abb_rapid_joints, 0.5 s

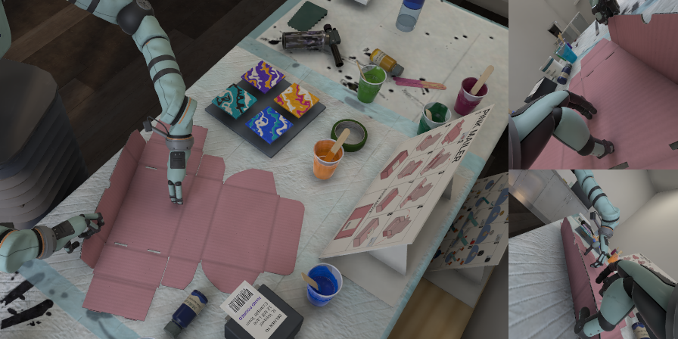R joints 29 78 -60 123 45 -12 21, 381 -200 56, 19 24 -95, 57 76 31, 30, tips 13 10 91, 13 69 91, 5 36 62. L joints 57 27 -60 75 86 -56 -10, 509 -4 15, 1 0 -100, -30 95 0, 50, tips 13 -8 105, 17 -71 105, 4 -70 105. Torso joints 246. Base. Camera 818 -623 1089, -11 56 -82, 96 26 5
T_ROB_R: MoveAbsJ [29.2,77.7,-60.1,122.6,44.5,-12.4,20.6], vmax, fine, tool0;
T_ROB_R: g_MoveTo 29.9;
T_ROB_R: Set_thumb [12.8,10.0,90.7];
T_ROB_R: Set_index [12.9,68.7,91.1];
T_ROB_R: Set_middle [5.2,36.4,62.4];
T_ROB_L: MoveAbsJ [57.2,27.2,-60.2,75.5,86.3,-56.1,-9.7], vmax, fine, tool0;
T_ROB_L: g_MoveTo 50.0;
T_ROB_L: Set_thumb [12.8,-8.0,104.7];
T_ROB_L: Set_index [17.3,-70.7,105.2];
T_ROB_L: Set_middle [3.6,-70.5,105.3];
Set_torso [246.4];
Set_base [0.0,0.0,0.0];

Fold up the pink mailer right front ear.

T_ROB_R: MoveAbsJ [76.5,73.1,-110.2,109.2,44.7,12.6,19.7], vmax, fine, tool0;
T_ROB_R: g_MoveTo 29.7;
T_ROB_R: Set_thumb [12.9,10.1,90.7];
T_ROB_R: Set_index [12.1,68.5,91.1];
T_ROB_R: Set_middle [5.6,36.2,62.0];
T_ROB_L: MoveAbsJ [56.4,26.9,-60.2,74.6,86.4,-55.4,-11.2], vmax, fine, tool0;
T_ROB_L: g_MoveTo 54.4;
T_ROB_L: Set_thumb [11.9,-4.6,104.8];
T_ROB_L: Set_index [17.2,-70.6,105.2];
T_ROB_L: Set_middle [3.5,-73.1,106.0];
Set_base [0.0,-0.1,0.0];
